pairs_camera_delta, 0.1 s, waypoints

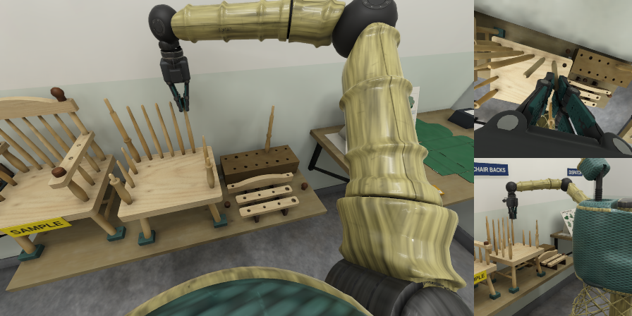R -193 -194 650, 0 73 69, 97 -16 17, 9. Base. Head -24 43. Camera 780, 0 -73 -68

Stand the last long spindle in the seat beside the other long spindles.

position x=+0 y=+22 z=+21 rotation rx=-0.8 ry=+0.0 rz=-0.5 grip=-9 | base forward=+0 left=+0 turn_left=-0.1 | head pan=+0.1 tilt=+0.0
